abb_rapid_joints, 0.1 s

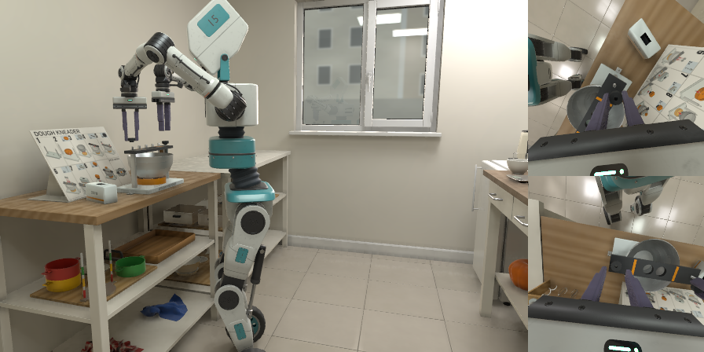R joints 130 49 -103 120 -58 93 -87, 341 -188 1118, 0 0 -100, 39 92 0, 44. L joints 130 8 -120 85 -47 76 165, 451 21 1087, 0 1 -100, 97 25 0, 29. Torso joints 390. Base. Camera 109 1724 1189, -12 -98 -16, -99 12 0
T_ROB_R: MoveAbsJ [130.0,48.6,-102.5,120.3,-58.5,92.9,-87.4], vmax, fine, tool0;
T_ROB_R: g_MoveTo 44.0;
T_ROB_L: MoveAbsJ [130.5,8.0,-120.3,85.2,-46.8,75.9,165.0], vmax, fine, tool0;
T_ROB_L: g_MoveTo 29.4;
Set_torso [389.5];
Set_base [0.0,0.0,0.0];

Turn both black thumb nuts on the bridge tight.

T_ROB_R: MoveAbsJ [130.0,48.8,-102.5,120.4,-58.5,92.9,-87.4], vmax, fine, tool0;
T_ROB_L: MoveAbsJ [130.2,8.0,-120.4,85.5,-46.9,75.1,165.7], vmax, fine, tool0;
T_ROB_L: g_MoveTo 19.7;
Set_base [0.0,0.1,0.0];
